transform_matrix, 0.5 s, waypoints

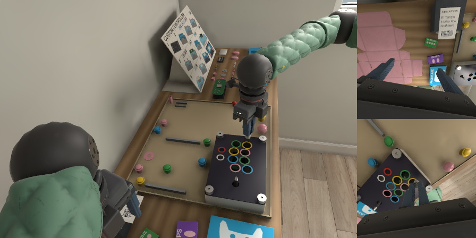R 671 -90 906, 0 0 -100, -20 -98 0, 10. L 742 394 1042, 0 0 -100, 0 -100 0, 110. Base. Camera 514 461 1447, 46 -61 -65, -84 -52 -11
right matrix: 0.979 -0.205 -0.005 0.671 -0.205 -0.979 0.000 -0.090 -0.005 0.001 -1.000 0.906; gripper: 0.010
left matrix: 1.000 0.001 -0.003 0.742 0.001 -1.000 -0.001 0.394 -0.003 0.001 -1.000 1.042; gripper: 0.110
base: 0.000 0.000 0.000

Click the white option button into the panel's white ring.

right matrix: 1.000 -0.032 -0.001 0.714 -0.032 -1.000 0.001 -0.005 -0.001 -0.001 -1.000 0.907; gripper: 0.000
left matrix: 1.000 0.000 -0.001 0.742 0.000 -1.000 0.000 0.394 -0.001 0.000 -1.000 1.043
